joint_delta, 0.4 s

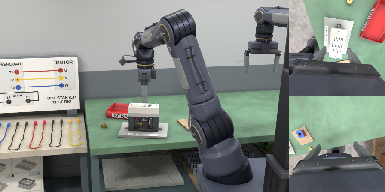R joints -40 25 -15 73 -12 91 27, 450 -76 237, 0 0 -100, 0 -100 0, 110. L joints 15 2 -6 96 -19 75 69, 363 410 150, 0 -1 -100, 100 -6 0, 70. Torso joints 436. Base. Camera -1059 454 577, 96 -3 -29, -3 -100 0

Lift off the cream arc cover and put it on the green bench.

L507507494505501483468500
